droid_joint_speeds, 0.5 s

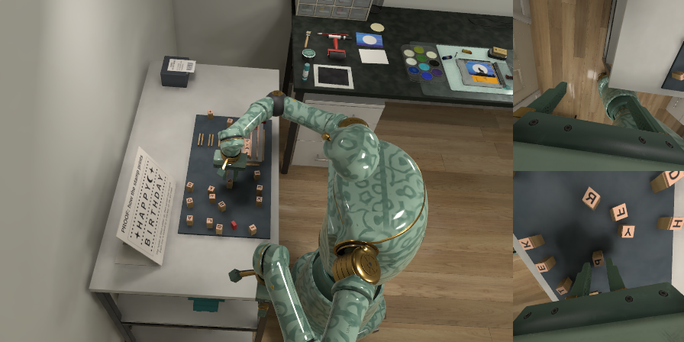R joints 92 35 -72 106 -143 129 111, 508 -148 890, 0 1 -100, 100 1 0, 27. L joints 132 77 -88 136 164 -133 111, 349 307 1011, 0 -1 -100, 0 -100 1, 110. Torso joints 208. Base. Camera 398 752 2165, 1 -59 -80, -99 -11 7

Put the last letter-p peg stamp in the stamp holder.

[-0.07, 0.00, -0.01, 0.00, -0.03, -0.06, 0.01, 0.76, 0.00, 0.00, 0.00, 0.00, 0.00, 0.00, 0.00, 0.00, 0.000, 0.000, 0.000, 0.000]
